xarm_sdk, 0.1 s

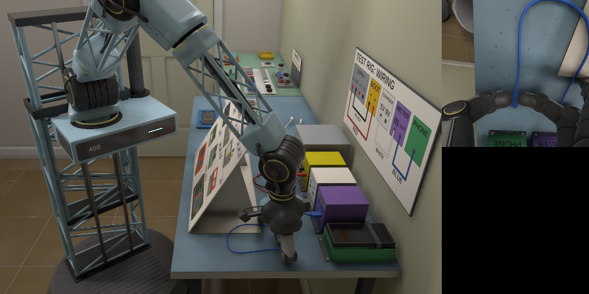R 714 201 6, -1 13 -99, -87 50 7, 7, tips 0 -17 157, 30 112 166, 0 13 160, -30 110 169. Base. Camera 1170 -339 683, -70 53 -49, 60 80 1
arm.set_servo_cartesian([714.1, 200.9, 6.1, 175.9, 6.0, -120.3])
arm.set_gripper_position(39)
arm.move_thumb(0.0, -17.0, 157.2)
arm.move_index(30.3, 112.0, 166.4)
arm.move_middle(0.0, 13.2, 159.8)
arm.move_ring(-30.3, 109.7, 168.5)
base.move(0.0, 0.0, 0.0)

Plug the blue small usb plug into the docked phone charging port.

arm.set_servo_cartesian([715.9, 202.8, 16.1, 176.4, 6.2, -120.0])
arm.set_gripper_position(0)
arm.move_thumb(0.0, -14.4, 156.1)
arm.move_index(30.3, 106.0, 170.1)
arm.move_middle(0.0, 9.4, 157.8)
arm.move_ring(-30.3, 106.2, 170.5)
